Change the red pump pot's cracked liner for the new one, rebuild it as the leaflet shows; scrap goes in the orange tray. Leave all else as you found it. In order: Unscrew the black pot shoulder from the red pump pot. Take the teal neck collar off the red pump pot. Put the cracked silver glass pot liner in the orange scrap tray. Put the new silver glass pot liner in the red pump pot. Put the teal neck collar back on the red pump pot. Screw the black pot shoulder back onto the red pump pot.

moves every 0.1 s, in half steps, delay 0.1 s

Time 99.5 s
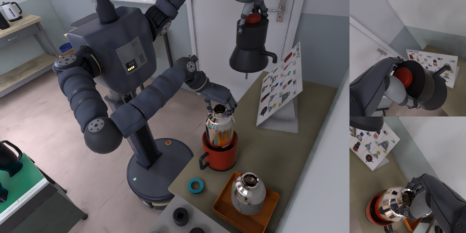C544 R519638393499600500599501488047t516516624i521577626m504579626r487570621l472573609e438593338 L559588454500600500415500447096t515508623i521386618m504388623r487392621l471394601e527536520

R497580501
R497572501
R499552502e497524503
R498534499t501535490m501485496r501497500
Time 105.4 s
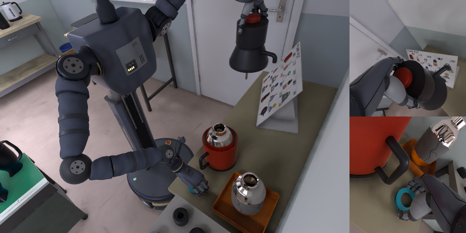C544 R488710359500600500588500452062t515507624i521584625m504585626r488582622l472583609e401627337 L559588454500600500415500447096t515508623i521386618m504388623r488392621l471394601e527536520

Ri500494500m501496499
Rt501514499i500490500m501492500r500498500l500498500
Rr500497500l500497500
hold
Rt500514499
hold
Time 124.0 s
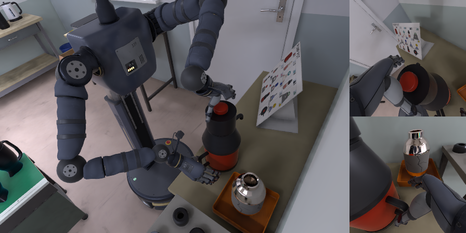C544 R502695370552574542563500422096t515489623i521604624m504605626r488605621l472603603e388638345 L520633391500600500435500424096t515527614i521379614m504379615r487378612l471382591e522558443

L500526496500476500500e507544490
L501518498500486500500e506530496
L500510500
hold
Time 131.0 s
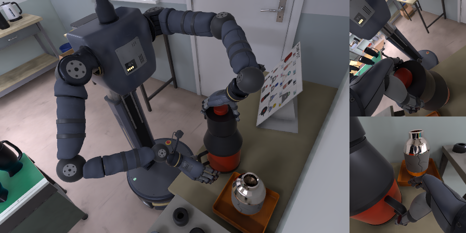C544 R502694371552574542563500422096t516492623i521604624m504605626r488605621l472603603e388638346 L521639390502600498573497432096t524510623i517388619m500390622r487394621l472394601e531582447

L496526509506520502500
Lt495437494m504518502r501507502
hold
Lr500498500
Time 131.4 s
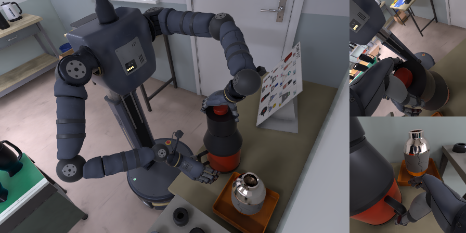C544 R502694371552574542563500422096t516492623i521604624m504605626r488605621l472603603e388638346 L521639390502600498567497426096t526510623i517388619m500390622r487394622l472394601e530582446

L499528508505508504500
hold
Lr500501500
hold
L497528507505512504500
L497528507505518504500r500498499
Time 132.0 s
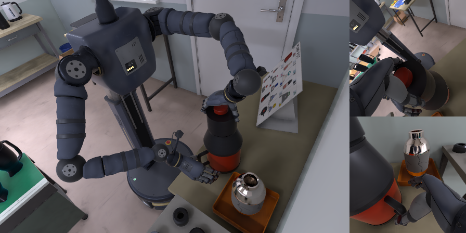C544 R502694371552574542563500422096t516492623i521604624m504605626r488605621l472603603e388638346 L521639390502600498566497425096t527509623i517388619m500390622r487393621l472394601e530582446

L497530507505522504500
L497530507505524504500
L498530510506522502500t491437494r501508502
hold
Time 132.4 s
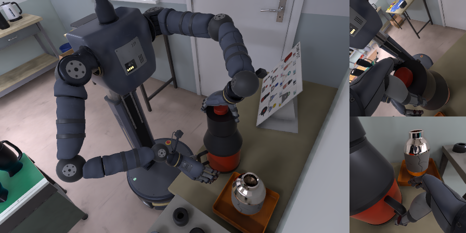C544 R502694371552574543563500422096t516491623i521604624m504605626r488605621l472603603e388638346 L521639390501600498559498419096t533509623i514388618m499390622r487392621l472394601e529582444

L499530508505512504500t489438494r501498500
Rt498503500 L499530508e495508496
hold
Lr501500500
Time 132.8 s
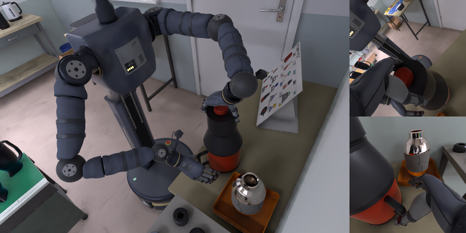C544 R502694371552574543563500422096t515491623i521604624m504605626r488605621l472603603e388638346 L521639390502600498558498418096t535508623i514388618m499391622r487393622l472394601e529581444

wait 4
Rt500504501
hold
hold
hold
L500524509505494504500t488442496i505527507m504516502
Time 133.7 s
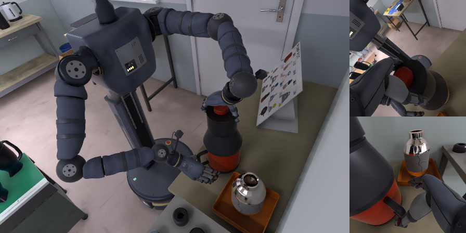C544 R502694371552574543563500422096t515490622i521604624m504605626r488605621l472603603e388638346 L521639390502600498557498418096t534508623i514388618m500390622r487393622l472394601e529581444

R505500493 L500520511505484504500t491459502i504519506m503511502
R495488491 L500518511505488504500t497486503i501506503m501504501
R481474489t500503501 Lt504500500i499500500m499500500r500499500l500499499
R467460486 Lt504501500i498498499m499499499r500498499l500498498
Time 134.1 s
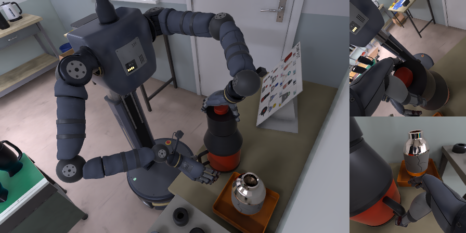C544 R502694370552574542563500422096t515492623i521604624m504605626r488605621l472603603e387637345 L521639390502600499565498424096t531510623i515387618m501389622r488393622l472394601e530581446

R457454484t500499501 Lt503500500i499497497m499497497r500496498l500496497
R455450483t500497500 Lt501497501i499495496m499495496r500495497l500495497
R456450485t500496500 Lt492504499i503487491m501489493r500494496l500491493
R457450484 Lt482509494i505490494m503492496r500495496l500494495
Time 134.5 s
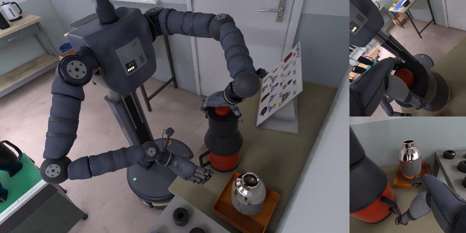C544 R492683366552574542563500422096t515491624i521604624m504605626r488605621l472603603e376627340 L521640391501600500564499423096t536520619i514383615m500385619r488389619l472389597e530582446

R458452482e460446481 Lt478508493i506495497m503497499r500492495
R465462485 Lt479504494i504502502
R475474492 Lt487501497i503503503m502500500r500494496l499496497
R486486496 Lt497500499i501503503
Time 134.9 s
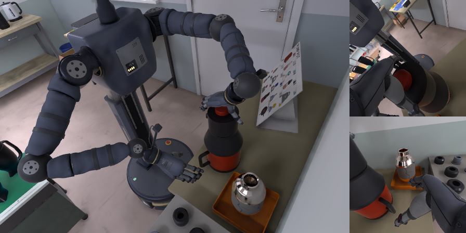C544 R484673363552574542563500422096t515489623i521604624m504605626r488605621l472603603e369618337 L521641391501600500565499424096t515533610i520376611m503380617r487380614l472385595e530583446

Lt501499501i501498499m501500500r500502501l499500500
Lt502495504i500500499m500502501l500503502
hold
Lm500502501
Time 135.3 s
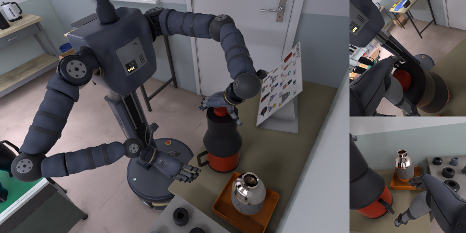C544 R483672363552574542563500422096t515489623i521604624m504605626r488605621l472603603e368617337 L521641391500600500564500423096t515533609i521376612m504380617r488381614l471384594e530583445

Lr500501501
Lt500496502
hold
hold
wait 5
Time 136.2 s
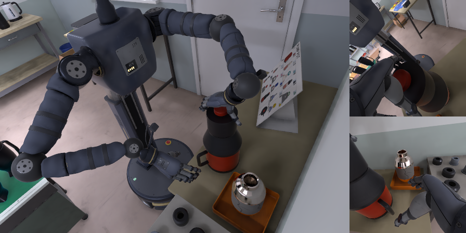C544 R483672363552574542563500422096t515489623i521604624m504605626r488605621l472603603e368617337 L521641391501600500564500423096t515531611i521377612m504382617r488383615l471386594e530583445

hold
hold
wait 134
L499488502
L499468502
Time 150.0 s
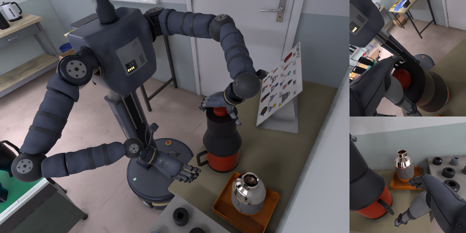C544 R483672363552574542563500422096t515489623i521604624m504605626r488605621l472603603e368617337 L521640391500600500564500423096t515530612i521377612m504382618r488383615l471386594e530582445

L499446502i500500501m500499499r500496497l500496497
L499434502t500498501i500501501e498460504
L499428508t500503499i500500501m500497498e502454512
L498430521500500500500t500500501i500499500m500499500e508450521
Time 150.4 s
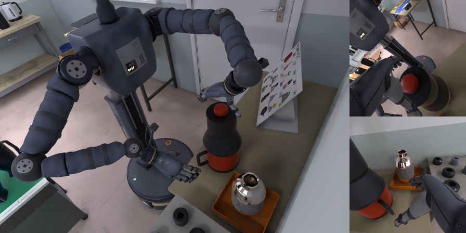C544 R483672363552574542563500422096t515489623i521604624m504605626r488605621l472603603e368617337 L521627392500600500564500423096t515528613i521378613m504380616r488379613l471382591e530575447

L499442548t500496502i500503501m500501500e525456548
L500456572t500501500i500502502m500499500e534452572
L499470582t500499501i500502502m500499500e533454580
L497476577t500502499i500500501e527466573
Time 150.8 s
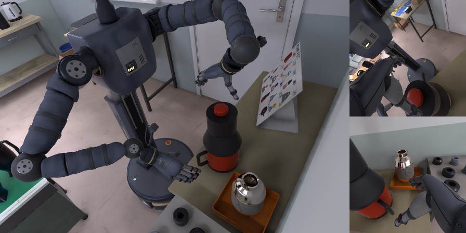C544 R483672363552574542563500422096t515489623i521604624m504605626r488605621l472603603e368617337 L520617402501600500564500423096t515527614i521379614m504380616r488379612l471382591e535567455

L497484558e520484554
L498490536e513492536
L499496517
hold
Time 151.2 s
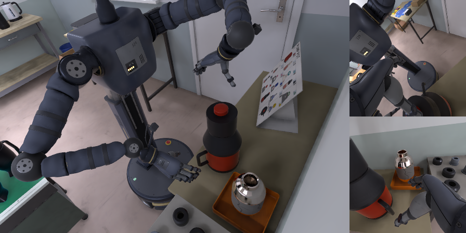C544 R483672363552574542563500422096t515489623i521604624m504605626r488605621l472603603e368617337 L520614414500600500564500423096t515528614i521379615m504379616r488379612l471382591e539562468

hold
hold
hold
hold
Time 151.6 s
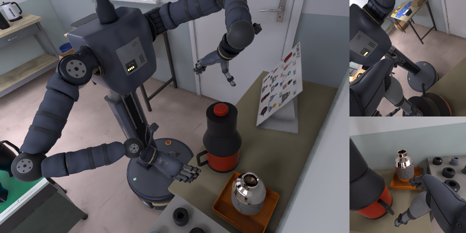C544 R483672363552574542563500422096t515489623i521604624m504605626r488605621l472603603e368617337 L520614414500600500564500423096t515528614i521379615m504379616r488379612l471382591e539562468

hold
hold
hold
hold
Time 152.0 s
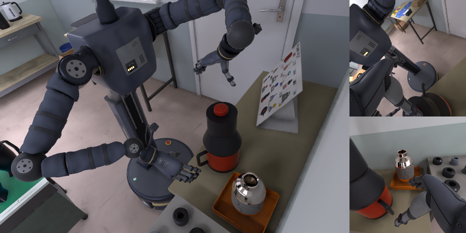C544 R483672363552574542563500422096t515489623i521604624m504605626r488605621l472603603e368617337 L520614413500600500564500423096t515528614i521379615m504379616r488379612l471382591e539562468

done
